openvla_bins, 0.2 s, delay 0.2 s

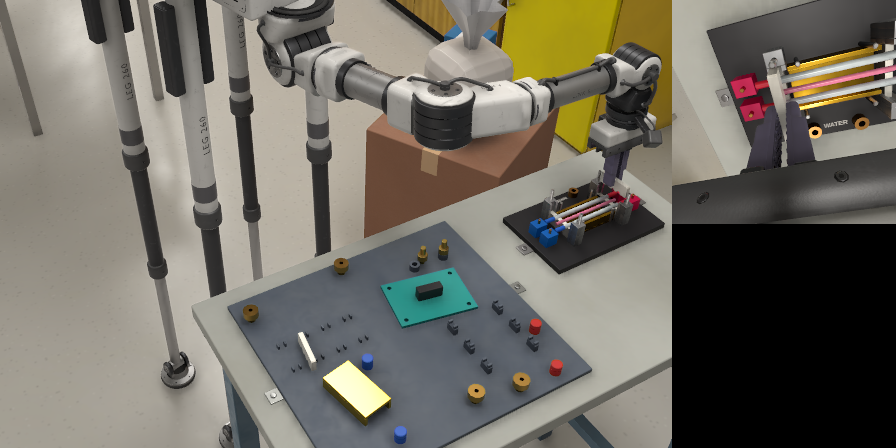R 504 -85 1540, 4 79 62, -87 33 -36, 7. Base. Camera 1038, 0 -75 -66

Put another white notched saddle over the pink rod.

128 130 130 128 128 128 0 128 128 128
